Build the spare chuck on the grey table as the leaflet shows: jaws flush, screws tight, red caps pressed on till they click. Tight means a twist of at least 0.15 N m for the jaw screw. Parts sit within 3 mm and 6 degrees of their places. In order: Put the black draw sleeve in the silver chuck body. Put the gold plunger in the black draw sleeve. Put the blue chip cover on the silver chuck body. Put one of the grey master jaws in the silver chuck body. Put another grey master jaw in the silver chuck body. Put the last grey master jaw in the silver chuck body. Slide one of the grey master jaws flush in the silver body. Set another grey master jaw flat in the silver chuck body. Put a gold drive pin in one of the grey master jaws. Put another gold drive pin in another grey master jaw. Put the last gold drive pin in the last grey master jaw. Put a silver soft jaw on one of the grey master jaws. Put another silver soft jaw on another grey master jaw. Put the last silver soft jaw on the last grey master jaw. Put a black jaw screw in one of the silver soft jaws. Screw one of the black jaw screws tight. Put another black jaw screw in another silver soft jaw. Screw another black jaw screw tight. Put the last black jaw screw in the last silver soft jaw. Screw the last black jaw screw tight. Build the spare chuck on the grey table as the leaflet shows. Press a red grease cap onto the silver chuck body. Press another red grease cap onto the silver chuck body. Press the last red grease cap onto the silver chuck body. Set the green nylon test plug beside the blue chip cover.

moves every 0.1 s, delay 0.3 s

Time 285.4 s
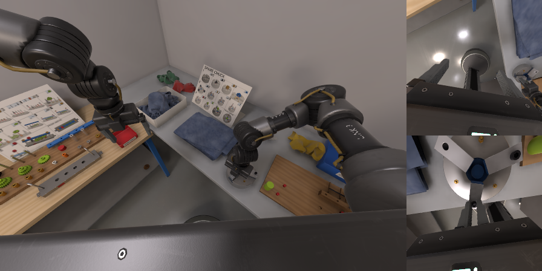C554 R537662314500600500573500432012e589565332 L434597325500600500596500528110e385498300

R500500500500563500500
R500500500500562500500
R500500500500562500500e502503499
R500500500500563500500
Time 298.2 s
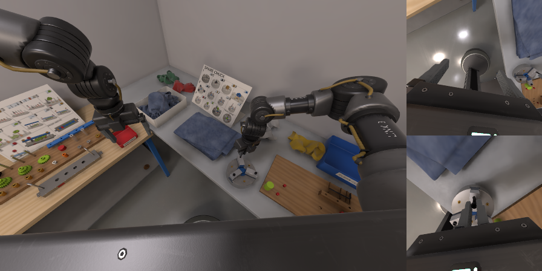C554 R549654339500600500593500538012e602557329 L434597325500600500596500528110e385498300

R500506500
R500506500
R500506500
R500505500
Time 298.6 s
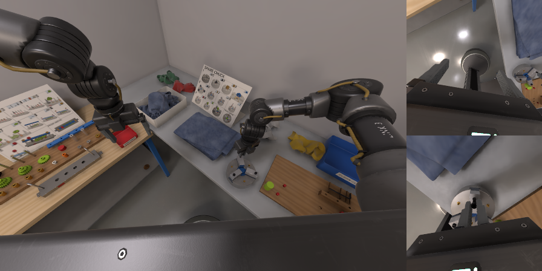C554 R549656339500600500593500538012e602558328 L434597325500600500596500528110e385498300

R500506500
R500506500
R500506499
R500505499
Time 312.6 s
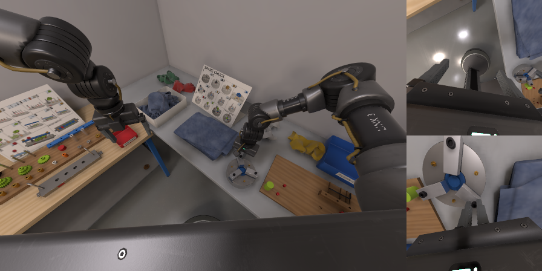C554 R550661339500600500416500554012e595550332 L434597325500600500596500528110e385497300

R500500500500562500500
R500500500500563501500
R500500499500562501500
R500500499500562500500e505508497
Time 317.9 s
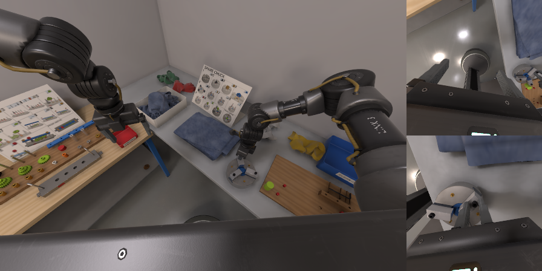C554 R549661339500600500540500591021e597554331 L434597325500600500596500528110e385498300

R500500499500437500500
R500500500500441500479
R500500500500462500500
R500500500500485500500
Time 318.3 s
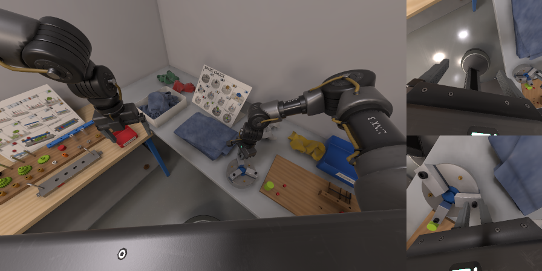C554 R550661339500600500446500584021e596553331 L434597325500600500596500528110e385497300

hold
hold
hold
hold
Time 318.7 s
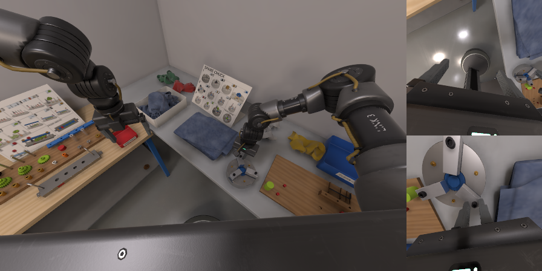C554 R550661339500600500414500552021e595551332 L434597325500600500596500528110e385497300

hold
R500500499500504500500
R500500499500525500500
R500500500500548500500
R500500500500560501500
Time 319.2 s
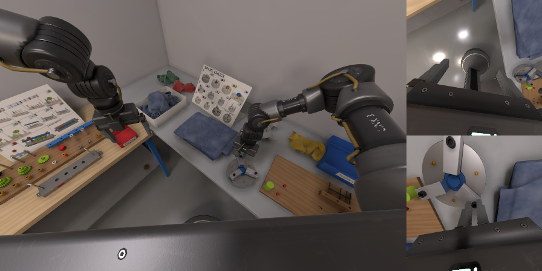C554 R550661339500600500414500551012e595551332 L434597325500600500596500528110e385497300

R500500500500562501500
R500500500500562500500
R500500500500563500500
R500500499500563500500
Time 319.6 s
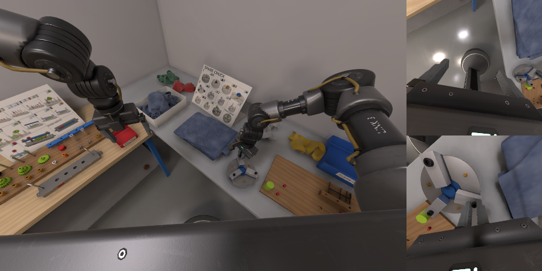C554 R550661339500600500455500589012e597554331 L434597325500600500596500528110e385497300

R500500499500562500500e504508497
R500500499500562499500
R500500499500562500500
R500500499500562500500
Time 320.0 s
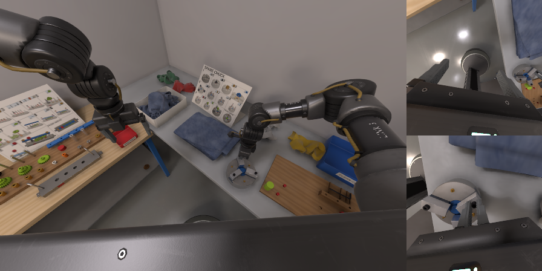C554 R550661339500600500541500591012e601560329 L434597325500600500596500528110e385497300

R500500500500563500500
R499500500500562500500e501507498
R499500500500563500500
R499500500500562500500
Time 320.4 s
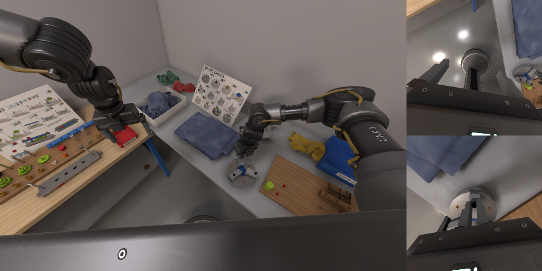C554 R550661339500600500597500526012e602564327 L434597325500600500596500528110e385498300

R500500500500562500500e501506498
R500500500500563500500e499498501
R499500500500563500500
R499500500500562500500e500501500
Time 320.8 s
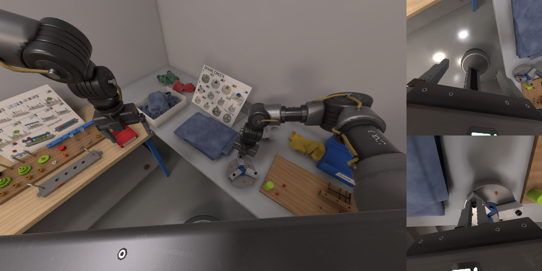C554 R550662339500600500574500433012e603568326 L434597325500600500596500528110e385498300

R499500500500562500500e499498501
R499500500500562500500
R499500500500562500500e501502499
R499500500500563500500e500497501
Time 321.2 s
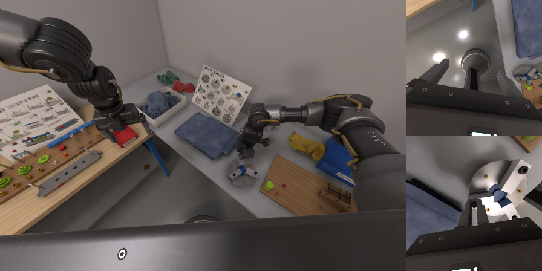C554 R550661339500600500504500400012e603568326 L434597325500600500596500528110e385498300

R500500500500562501500
R500500500500562500500
R500500500500558500500e502507497
R499500500500538500500
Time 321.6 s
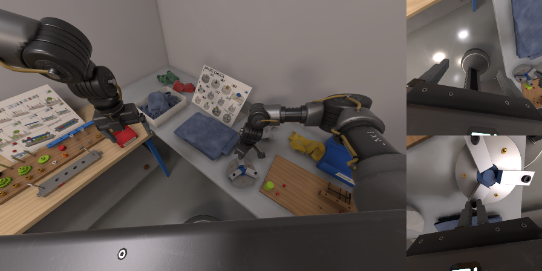C554 R550662339500600500425500434012e602567326 L434597325500600500596500528110e385498300

hold
hold
R500500500500500500500
R500500500500500500510
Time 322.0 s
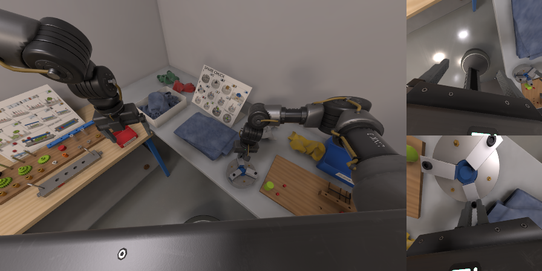C554 R549662339500600500400500503012e603570325 L434597325500600500596500528110e385498300

R500500500500500500509
R500500500500496500500
R500500500500475500500
R500500500500453500500
R500500500500441500500e498490504
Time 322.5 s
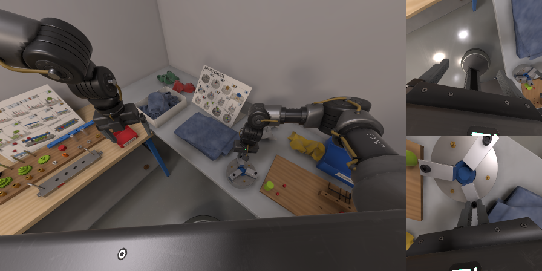C554 R550662339500600500400500505020e603570325 L434597325500600500596500528110e385498300

R500500500500438500500
R500499500500438500500
R500499499500439500500e498490503
R500500500500438500500
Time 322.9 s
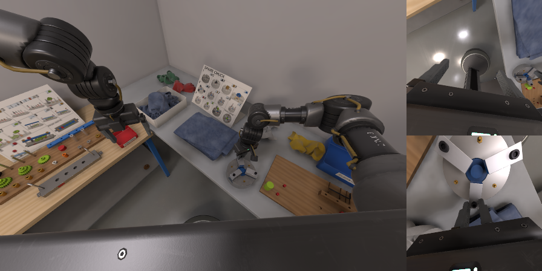C554 R549662339500600500412500452021e603567326 L434597325500600500596500528110e385498300

R500500500500438500500
R500500500500438500500e496488504
R500500500500438500500
R500500500500438500500
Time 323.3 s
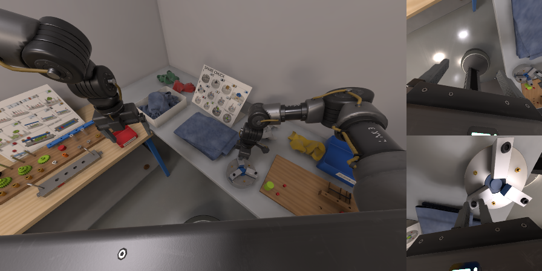C554 R549662339500600500494500400021e601563328 L434597325500600500596500528110e385498300

R500500500500438500500
R500499500500438500500e496490503
R500499500500438500500
R500500499500438500500e493488504
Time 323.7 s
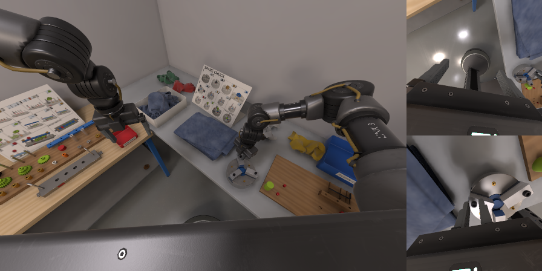C554 R549662339500600500565500424021e600559329 L434597325500600500596500528110e385497300

R500500500500438500500
R500500500500438500500e501498500
R500499500500437500500
R501500499500438500500e502502499
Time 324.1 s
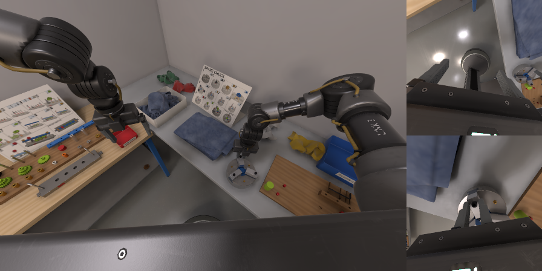C554 R549662339500600500600500503021e597555331 L434597325500600500596500528110e385498300

R500499500500437500500
R500501500499438500500e500501500
R500500500500439500500e502502499
R500500500500438500500
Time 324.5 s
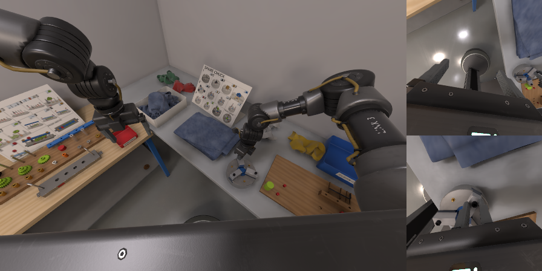C554 R549661339500600500560500580021e597554331 L434597325500600500596500528110e385497300

R500499500500437500500e500500500
R500500500500438500500
R500500499500442500479
R500499500500462500500
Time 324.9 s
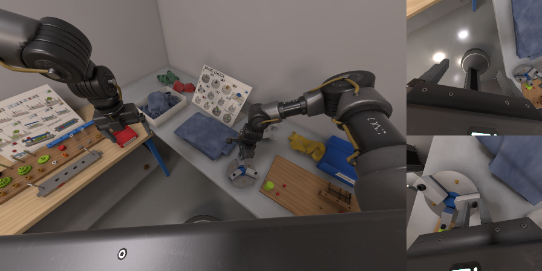C554 R550662339500600500476500597021e597554331 L434597325500600500596500528110e385498300

R500500500500485500500
hold
hold
hold
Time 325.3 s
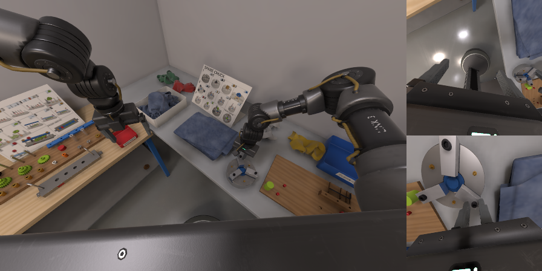C554 R549661339500600500416500554019e596552331 L434597325500600500596500528110e385497300

R500500500500504500500
R500500500500525500500
R500500500500548500500
R500500500500559500500
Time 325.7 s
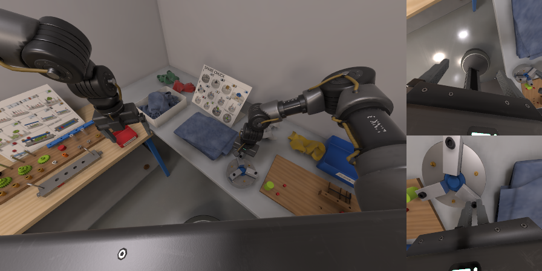C554 R549661339500600500415500553012e596552331 L434597325500600500596500528110e385497300

R500500500500561500500
R500500500500562500500
R500500499500563500500
R500500499500562500500
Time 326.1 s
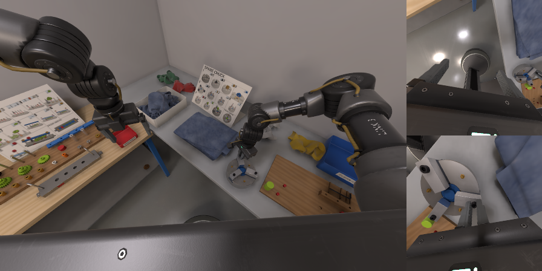C554 R549661339500600500476500597012e598557330 L434597325500600500596500528110e385497300

R500500499500562500500e504508497
R500500499500562500500
R500500499500561500500
R500500500500563500500
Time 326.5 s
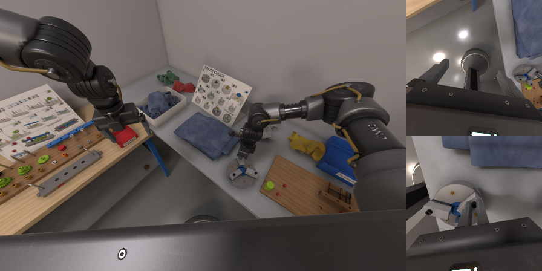C554 R549661339500600500552500586012e600561329 L434597325500600500596500528110e385497300

R500500500500563500500
R500500500500562500500e503507497
R499500499500562500500
R499500499500562500500
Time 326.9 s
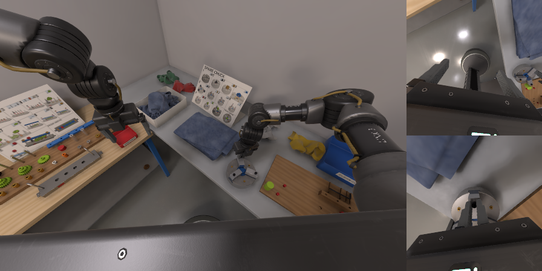C554 R550661339500600500599500514012e602565327 L434597325500600500596500528110e385497300

R499500499500562500500e499498501
R499500500500563500500
R499500500500562500500e498500501
R499500500500562500500e499498501
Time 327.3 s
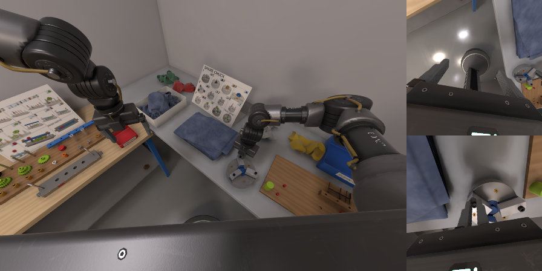C554 R550662339500600500573500431012e603568326 L434597325500600500596500528110e385497300

R499500500500561500500
R499500500500561500500e500504499
R499500501500563500500e501499500
R499500501500562501500
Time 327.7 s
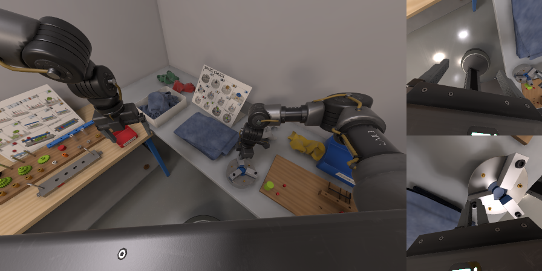C554 R550662339500600500493500400012e603567326 L434597325500600500596500528110e385498300

R499500501500563500500e502504498
R499500500500562500500
R500500500500558500500
R500500500500537500500
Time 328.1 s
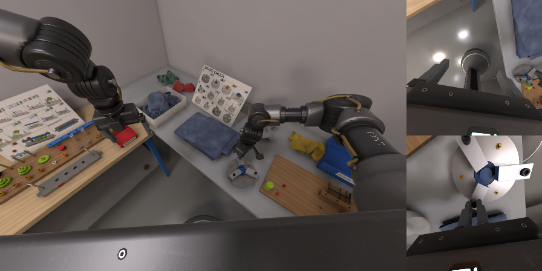C554 R550662339500600500418500443012e603568326 L434597325500600500596500528110e385497300

R500500500500515500500
hold
hold
R500500500500500500510
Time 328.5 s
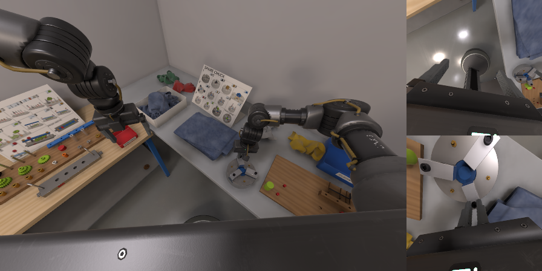C554 R549662339500600500400500506012e604571325 L434597325500600500596500528110e385498300

R500500500500500500509
hold
hold
R500500500500496500500e501496501
R500500500500475500500e499492503
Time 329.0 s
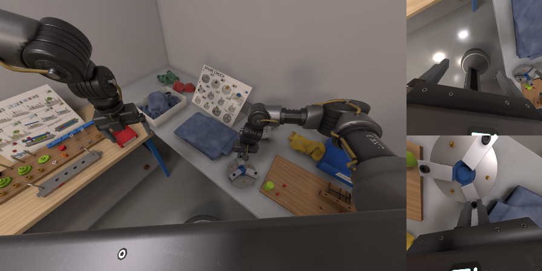C554 R549662339500600500400500506020e604571325 L434597325500600500596500528110e385498300

R500500499500453500500
R500500499500440500500
R500500499500438500500
R500499500500438500500e497490504
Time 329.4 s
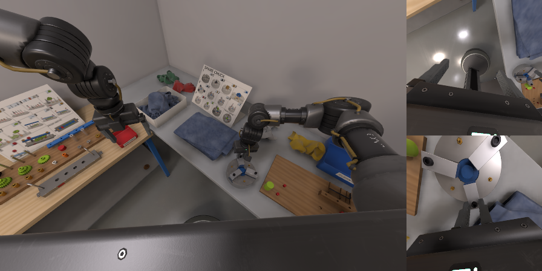C554 R550662339500600500401500484021e603570325 L434597325500600500596500528110e385497300

R500499500500438500500
R500500500500438500500
R500500500500438500500e497491503
R500500500500438500500
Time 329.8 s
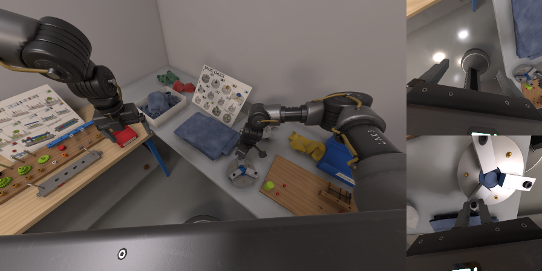C554 R549662339500600500450500413021e602566327 L434597325500600500596500528110e385497300

R500500500500439500500e496488504
R500500500500438500500
R500499500500437500500
R500499500500438500500
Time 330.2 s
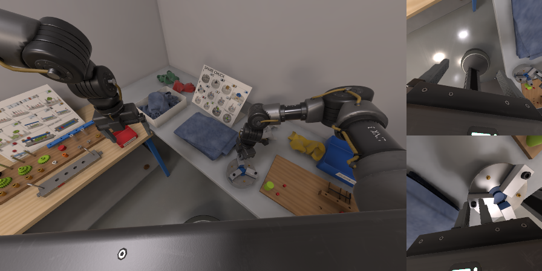C554 R550662339500600500546500411021e601562328 L434597325500600500596500528110e385498300

R500500500500438500500e494488504
R500500500500438500500
R500500500500437500500
R500500500500438500500
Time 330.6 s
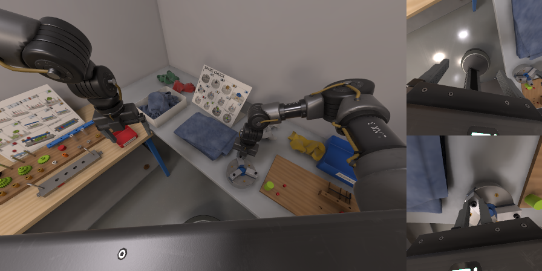C554 R549662339500600500598500479021e599558330 L434597325500600500596500528110e385497300

R500500500500437500500e501498500
R500499500500437500500
R501500499500438500500e502502499
R500500500500439500500
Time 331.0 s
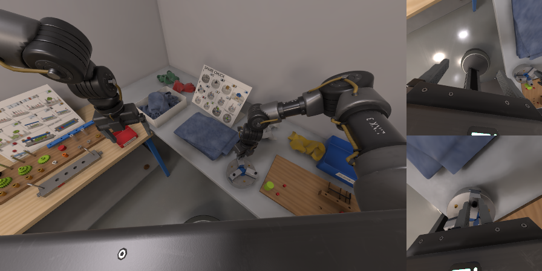C554 R550662339500600500584500555021e597555331 L434597325500600500596500528110e385498300

R500500499500439500500e500500500
R500499500500438500500e500500500
R500500500500438500500
R500500500500438500500
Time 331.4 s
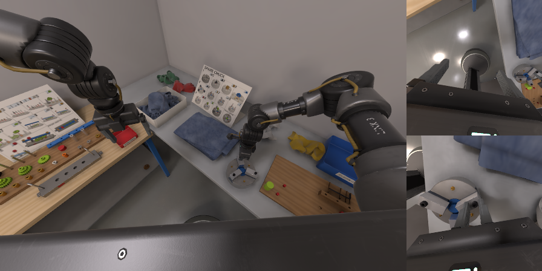C554 R549662339500600500511500599021e597555331 L434597325500600500596500528110e385498300

R500500500500442500479
R500500500499462500500
R500499500500485500500
hold
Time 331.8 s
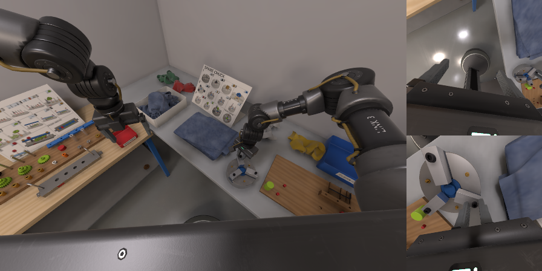C554 R549662339500600500430500571021e596553331 L434597325500600500596500528110e385497300

R500499500500504500500
R500500500500525500500
R500499500500548500500
R500499499500560500500
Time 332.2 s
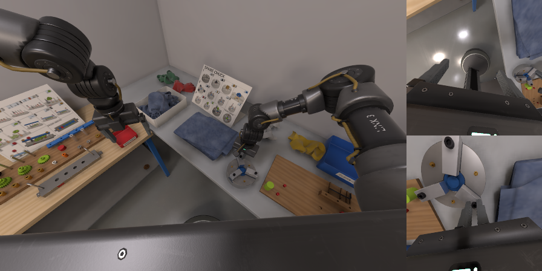C554 R550662339500600500415500553012e595552331 L434597325500600500596500528110e385497300

R500500500500561500500e505510497
R500500499500561500500
R500500499500563500500
R500500499500563500500
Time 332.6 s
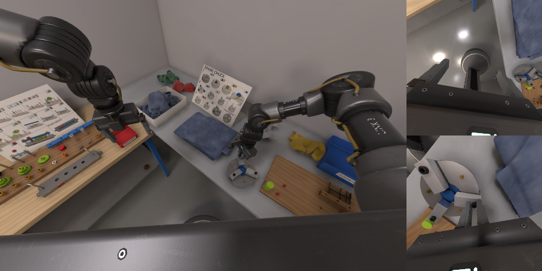C554 R549662339500600500477500597012e598556330 L434597325500600500596500528110e385497300

R500500500500563500500e505508497
R500500500500562500500
R500500499500562500500
R500500499500562500500
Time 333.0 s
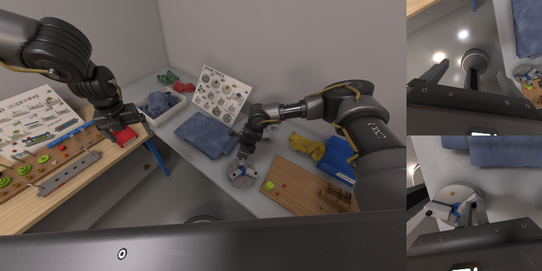C554 R549662339500600500553500585012e600559329 L434597325500600500596500528110e385498300

R500500499500562500500e503508497
R500500500500562500500
R500500500500563500500
R499500499500563500500
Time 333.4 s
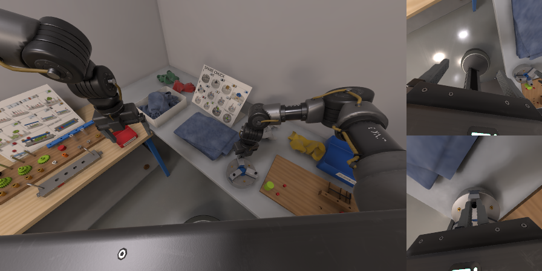C554 R550662339500600500599500513012e602563327 L434597325500600500596500528110e385497300

R499500499500562500500
R499500499500562500500e498500501
R499500499500562500500e499495502
R499500500500562500500
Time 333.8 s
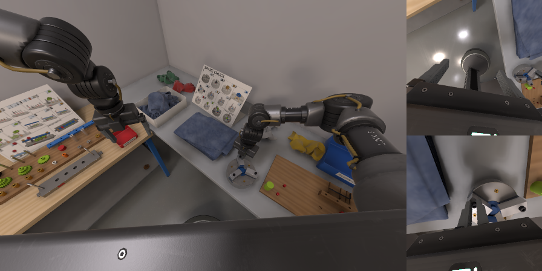C554 R550662339500600500572500431012e603567326 L434597325500600500596500528110e385498300

R499500500500562500500e500501500
R499500500500562501500e499497501
R499500500500562501500
R499500501500562501500e500500500
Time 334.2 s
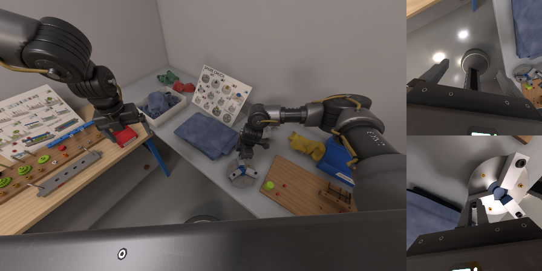C554 R550662339500600500492500400012e603568326 L434597325500600500596500528110e385497300

R499500501500562500500e499499501
R500500500500562500500
R500500500500559500500
R500500499500538500500
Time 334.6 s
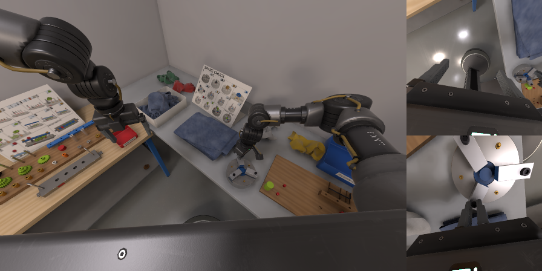C554 R550662339500600500412500453012e603567326 L434597325500600500596500528110e385497300

hold
hold
hold
hold
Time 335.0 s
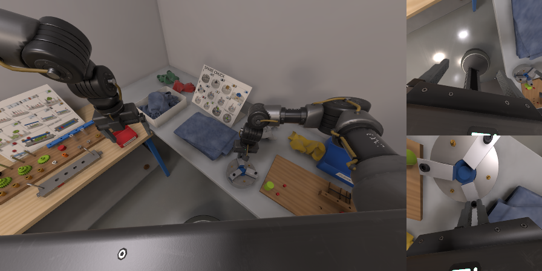C554 R550662339500600500400500507013e603570325 L434597325500600500596500528110e385497300

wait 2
R499500499500500501510
R499498499500500501509
R499490499e501490502
R501482500e500479505
R504480499500499499500e501476505
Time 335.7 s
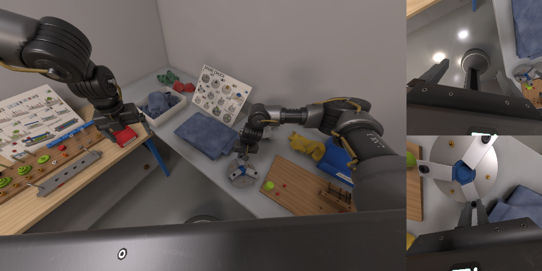C554 R550662339500600500400500508017e603570325 L434597325500600500596500528110e385497300

R508482497500498499500e506481501
R516485494499496498500e511486497
R525489492499494497500e517484494
R535494488500492496500e522486490
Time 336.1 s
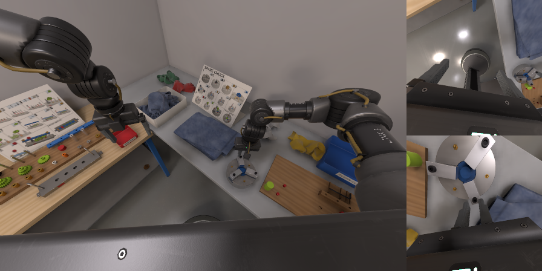C554 R550655339500600500400500507021e604563327 L434597325500600500596500528110e385497300

R543496485500490496497e529486485
R549499482500488495500e532489481
R552502481500488494500e533493478
R553504481501487494500e534496474
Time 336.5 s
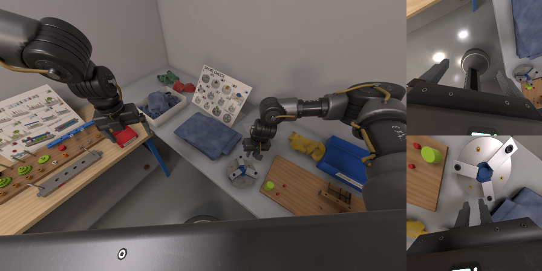C554 R562652335504600500400505497021e611558324 L434597325500600500596500528110e385498300

R554505481501487494500
R554506481501487495500
R554508480501487495500
R554509480502487494497
